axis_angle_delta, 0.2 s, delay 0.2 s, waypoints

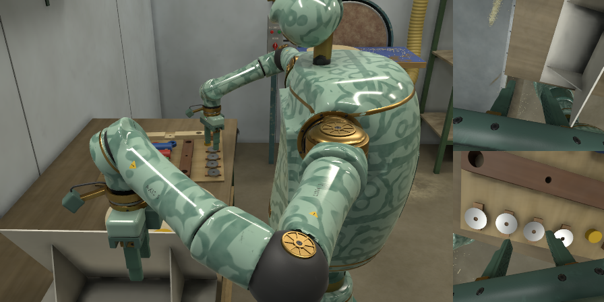R 350 -530 82, 3 3 -100, 54 -84 0, 57. L 380 371 297, -1 0 -100, 1 -100 0, 44. Base. Camera 194 898 769, 6 -89 -45, -100 -6 -2

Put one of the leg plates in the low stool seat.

right position: 0.2 -7.6 -0.4; rotation: -0.69 0.65 0.32 1.5
left position: 0.0 0.0 0.0; rotation: -0.81 -0.44 0.40 0.1
base: 0.0 0.0 0.0
